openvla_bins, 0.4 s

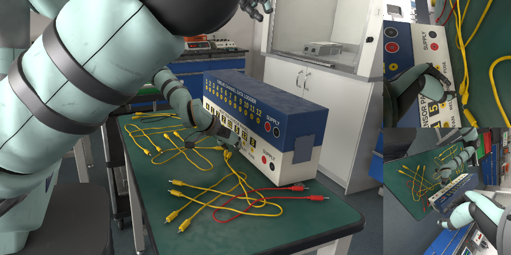R 117 -193 464, 55 83 8, -23 6 97, 8, tips 13 25 105, 13 54 105, 6 37 63. L 127 67 906, 21 46 86, -94 -14 30, 8, tips 12 -25 104, 13 -54 105, 5 -37 62. Base. Camera 458, -1 -92 -39

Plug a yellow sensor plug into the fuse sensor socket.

128 128 128 128 128 128 24 128 128 128 128 128 128 128 128 128 129 143 133 128 126 128 25 128 128 128 128 128 128 128 128 128 128 128 128
